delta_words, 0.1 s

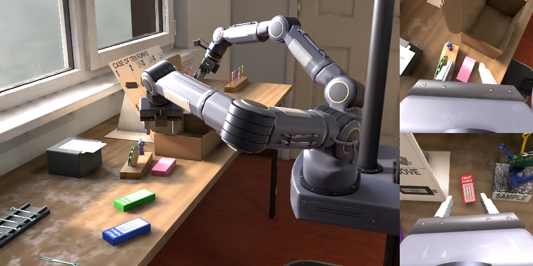R -13 454 2012, -49 87 10, 19 0 98, 66. L -112 427 1303, -6 80 60, 100 2 7, 63. Base. Camera 553, 0 32 95, 100 1 0

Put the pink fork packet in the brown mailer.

R right 0 L left 5 down 10 near 21 tipnear 2 cw 10 B500500500
